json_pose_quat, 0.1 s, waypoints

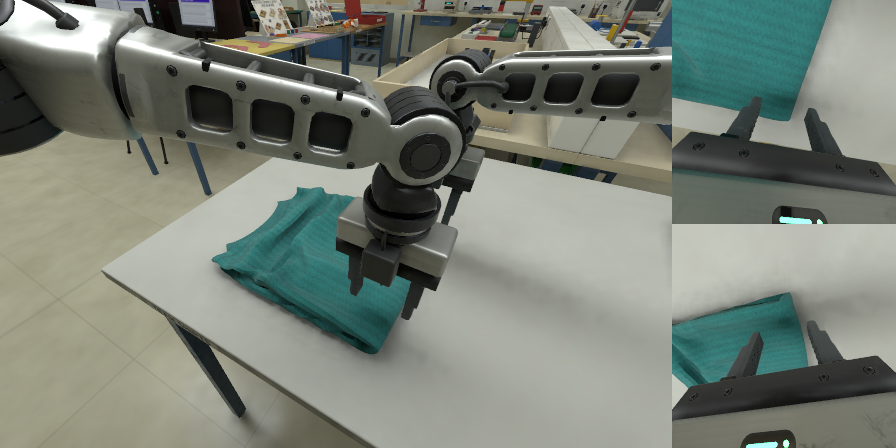R 492 -198 873, 1 1 -100, -57 -82 -1, 60. L 332 -87 873, 1 1 -100, -57 -82 -2, 59. Base. Head -6 40. Camera 125 -8 1172, 76 -7 -64, -10 -100 0
{"right": {"position": [0.492, -0.198, 0.873], "rotation": [0.005, -0.954, 0.300, -0.005], "gripper": 0.060}, "left": {"position": [0.332, -0.087, 0.873], "rotation": [0.008, -0.954, 0.300, -0.004], "gripper": 0.059}, "base": [0.000, 0.000, 0.000], "head": [-0.098, 0.700]}

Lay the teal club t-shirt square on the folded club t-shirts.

{"right": {"position": [0.492, -0.197, 0.853], "rotation": [-0.002, -0.953, 0.302, -0.002]}, "left": {"position": [0.333, -0.087, 0.852], "rotation": [0.002, -0.953, 0.302, 0.000], "gripper": 0.060}, "base": [0.000, 0.000, -0.001], "head": [-0.107, 0.700]}
